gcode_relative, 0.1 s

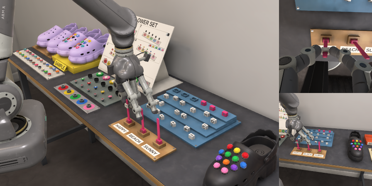R 447 130 95, -1 3 -100, 36 -93 -3, 15, tips 0 -21 176, 30 110 168, 0 17 177, -30 110 168. Base. Camera 277 -920 666, 18 87 -45, 97 -23 -7

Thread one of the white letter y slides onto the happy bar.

G91 G1 X-0.3 Y0.2 Z-11.1 A0.0 B0.0 C0.0 S0.4
